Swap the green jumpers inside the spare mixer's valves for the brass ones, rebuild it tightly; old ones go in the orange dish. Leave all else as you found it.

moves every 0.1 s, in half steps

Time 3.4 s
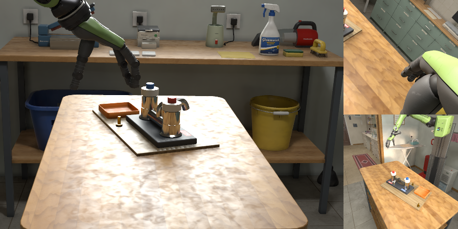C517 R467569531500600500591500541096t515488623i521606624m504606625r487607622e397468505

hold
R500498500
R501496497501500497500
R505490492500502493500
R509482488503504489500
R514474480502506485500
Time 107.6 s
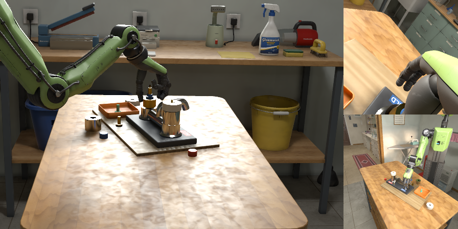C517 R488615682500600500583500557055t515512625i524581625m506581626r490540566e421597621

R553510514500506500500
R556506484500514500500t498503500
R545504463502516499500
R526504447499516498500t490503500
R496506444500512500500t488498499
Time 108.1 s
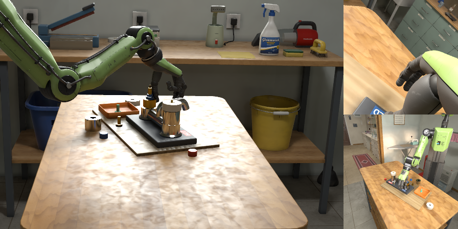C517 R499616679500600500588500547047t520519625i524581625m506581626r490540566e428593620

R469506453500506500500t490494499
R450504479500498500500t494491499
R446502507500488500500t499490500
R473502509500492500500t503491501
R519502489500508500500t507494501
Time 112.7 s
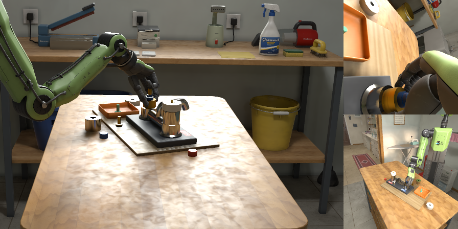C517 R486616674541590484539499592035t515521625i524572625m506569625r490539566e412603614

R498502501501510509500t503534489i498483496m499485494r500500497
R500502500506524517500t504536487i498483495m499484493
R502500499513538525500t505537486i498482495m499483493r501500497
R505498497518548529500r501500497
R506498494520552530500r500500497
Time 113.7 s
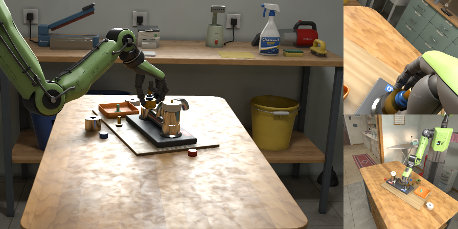C517 R486616674497600509592499540029t507524623i525567625m507570624r490541557e419600613

R503504486532550513500t515535487m499479493r500501499
R503504489522534510500
Rt519534488m498477492r500502499
Rt521534487i496484494m497477491
hold
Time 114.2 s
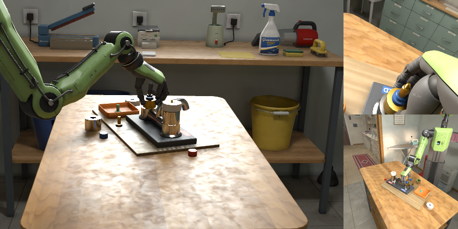C517 R486616673496597522598500522028t508525623i525568625m505568625r490543556e418602610

R500504500t514526492i497487496m499485494
R498504501496496500500t504509499i499495499m501496499
R498504501493492500500t498499500i500501500m502502500
R499504503490488499500t498498500i500502500m501503500
R498504504486480497500t499497499i500503500m501504500
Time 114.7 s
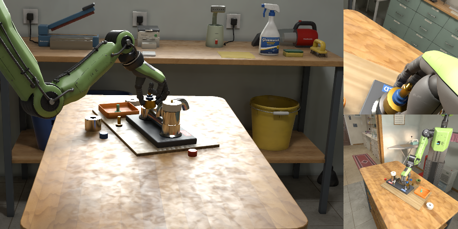C517 R486616673495599516596500529033t506523623i525571625m506571625r490543556e418601611

R499502505476464491500t500496500i500503500m501504501
R499500505467450485500t504491500i499509500m500510500r500498504
R497498507464440480500t506493501m500509500r500499505
R494500506467438476500t508506501i498495500m499495500r500498510
R493500507468436470500t505506501i499495500m500495500r500499507
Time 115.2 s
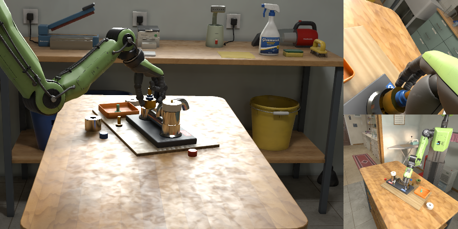C517 R486616674512599489571500570041t513519624i524575626m506576625r490540564e418600615

R490502504471440468500t503506500i500495500m500495500
R495500503483464480500t501500500i500495500m500495500
hold
Rt500499500i499500500m500495500
R500502500501504502500t500501500i500498500m500499500
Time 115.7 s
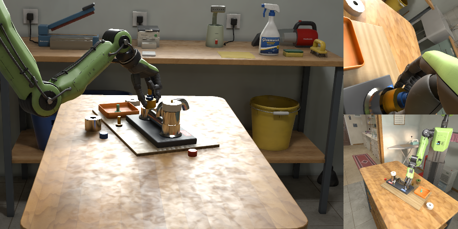C517 R486616674526595483554500584036t515520624i524572626m506570626r490540566e415601615

R499500498503508505500t501515497i499492498m500494498r500500499
R501500497505514509500t502526493i499486496m500489496r500500497
R503500498514528515500t503525492i498485496m499488495
R505498497521544522500t504526492i498485496m499487495r500500497
R506498494525552525500t506529491i498484496m499486495r500500497
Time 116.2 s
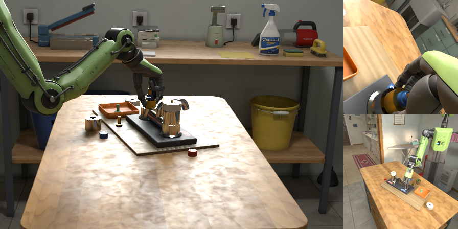C517 R486616674510599490573500569031t509524624i525569625m506569624r490540562e417600615

R507498493528556523500t510532489i497483495m499485495
R505500492531558521500t513535487i497483495m500485495r500500497
R504500491529554517500t516535487r500501497
R504500491519534512500t519534487m499484494
R503500493508516505500t522534487m498482494r500501498
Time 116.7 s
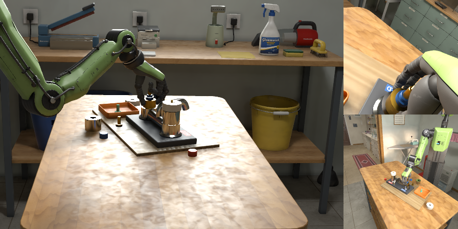C517 R486616674496599511593500536029t505525623i525567625m507571624r490541558e418601613

hold
Rt521533487i496485495m498481493r500501498
Rt515526492i497488496m498485495r500501499
R503502493497500499500t505509499i499496499m499495499r500500501
R503502493497496499500t499499500i500501500m500501500r500499501
R504502495495496499500t499498500i500502500m500502500
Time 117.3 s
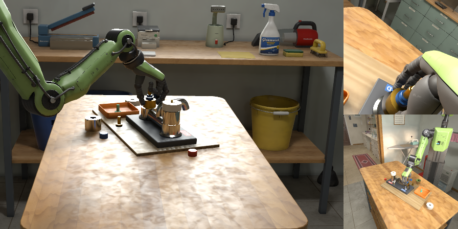C517 R486616674496599510593500537031t506524623i526568625m507572625r490542557e418601613

R504502495495494499500t500497500i500503500m500503500
R502502496493492497500t500496500i500504500m500503500
R502498499493492497500t504489500i499511500m500510500r500499504
R500488500496494498500t507491501i498511500m500507501r500499506
R501476502496496498500t507495501i498507500m500502501r500499506
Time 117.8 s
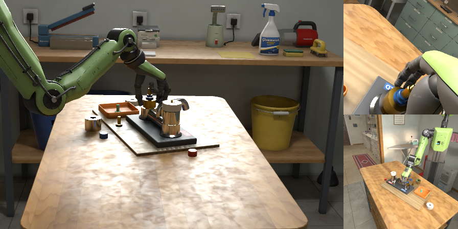C517 R486616673497600505590500543051t509514623i525579625m507581625r490540561e419600613

R500466500496496498500t505499501i499501500r500500505
R500460500496496498500
R498458501496494498500
R499454503496494498500
R499452503496494498500
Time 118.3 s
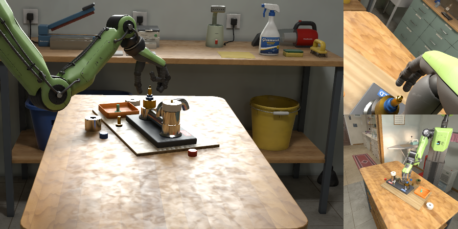C517 R486605673499600502588500547052t514513624i524580625m507579626r490540566e423597617

R499452503496494498500
R498468501
R500488500498498501500t501500500
hold
hold
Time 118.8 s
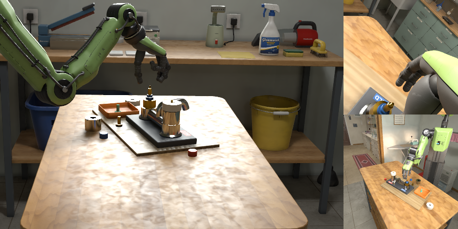C517 R486599674500600500587500550052t515513624i524580626m507579626r490540566e425595619

R484488496500498500500t500498500i499501500m500502500
R462482491500496500500
R437492485500490500500t500499500
R415514479500486500500i500501500
R407530477500482500500
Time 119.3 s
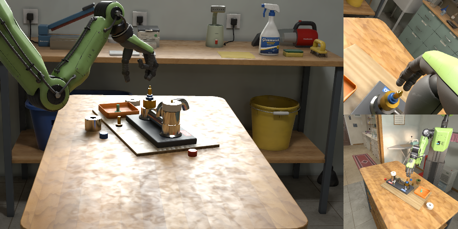C517 R475598671500600500584500555054t515512624i523581625m507581626r490540566e419599617

R407540477500482500500
R409548478500480500500
R413556481498480501500
R420564484499482503500
R430570484501484502500
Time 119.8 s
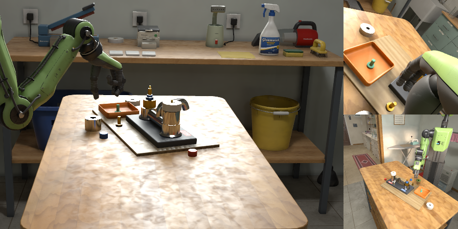C517 R452611665500600500573500568055t515512624i523582625m507581626r490540566e395609608

R449568489500488500500
R470560493
R486536497
R496514500
hold
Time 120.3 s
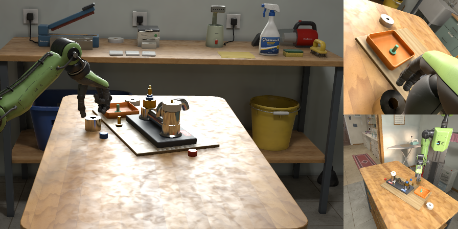C517 R444623663500600500569500572055t515512624i523582625m507581626r490540566e382612602

hold
hold
hold
R501500502500500500500
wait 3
R500522500
R500542500t500504500i500496500m500495500
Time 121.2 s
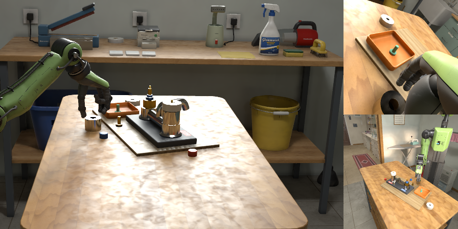C517 R444624663500600500569500572055t515512624i523582625m507581626r490540566e382612601

R499536498t500505500i500495500
R500514500t500505500i500495500m500494500
Rt500504500i500495500m500494500
Rt500499500i500495500m500499500
Rt501500500i500499500m500499499
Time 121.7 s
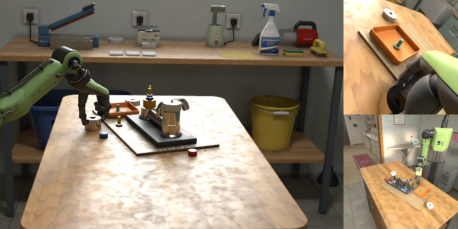C517 R444629663500600500569500572045t515515625i524575626m507575626r490540566e380612600

Rt501509498i500497499m499496498r500500499
Rt501519497i499494499m499491498r500500497
Rt501524495i499490498m499489497
R500496500t501521496m500489497r500500497
R503476501t501521496i499488498m500488497r500500497
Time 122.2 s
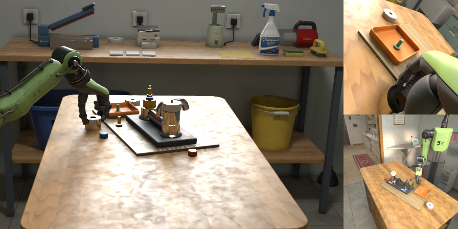C517 R444629663500600500569500572042t515518624i524575625m506574625r490540562e380612600

R507452503
R522432505500504500500i499489498r500500497
R536420509500508500500
R552418513500512500500t501522495r500501497
R563422515498514501500
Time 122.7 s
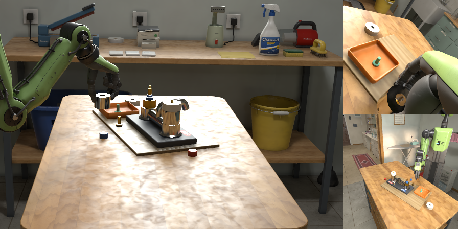C517 R453610665500600500574500568042t515517624i524574625m506574625r490541558e394610608

R571430517498516501500
R575436520500518500500r500501499
R581444521500518500500
R585450521500518500500
R587458519499516498500r500501499
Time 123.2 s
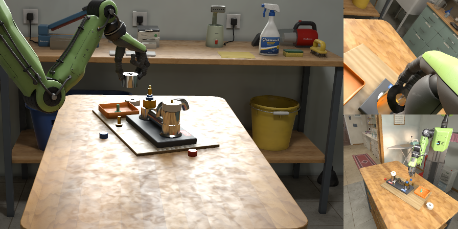C517 R474595671499600500583501555042t515518624i524574625m506574625r490542557e418599618

R584470519501514497500
R566492516502510499500
R543510509500508500500
R521514504
hold
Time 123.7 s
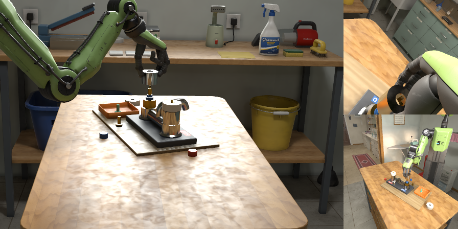C517 R486594674499600500587501549042t515518624i524574625m506574625r490543556e427593621

hold
hold
hold
R500522500500496496500
R498544501499492494500
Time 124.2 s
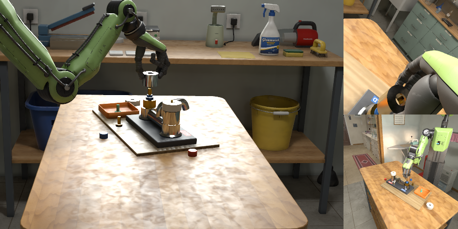C517 R486597674501600500586499551042t515518624i524574625m506574625r490543556e426594620

R497556499500494496500
R497550499
R498536501
R498518501
R500510500
